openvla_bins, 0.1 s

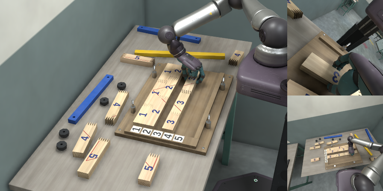R 213 -72 1993, 2 82 57, 94 17 -28, 35, tips 15 21 124, 24 71 125, 6 72 125, -10 43 56, -22 42 51. Base. Camera 1148, -2 -81 -59

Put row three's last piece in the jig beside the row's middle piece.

128 128 128 128 128 128 56 128 128 128 128 128 128 128 128 128 128 128 128 128 128 128 128 128 128
